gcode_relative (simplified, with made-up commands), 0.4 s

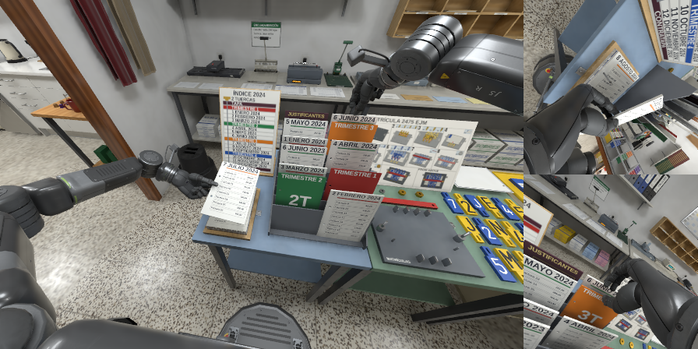R 619 -195 371, 22 4 -97, 97 -5 22, 14, tips 15 32 125, 24 61 125, 6 61 125, -10 40 66, -22 39 59. L 454 232 132, -8 -99 7, -12 8 99, 0, tips 15 -38 124, 25 -51 126, 6 -53 125, -10 -43 56, -22 -42 51. Base. Head 8 45. Camera 74 13 601, 70 10 -71, 14 -99 0

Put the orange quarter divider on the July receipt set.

T1 G91 G1 X14.9 Y-23.2 Z-30.6 A-2.6 B-4.8 C1.2 S13.5
T2 G91 G1 X2.3 Y8.2 Z-38.4 A0.2 B5.3 C2.7 S0.0
T2 M100 (thumb) 1.9 -0.9 -0.3
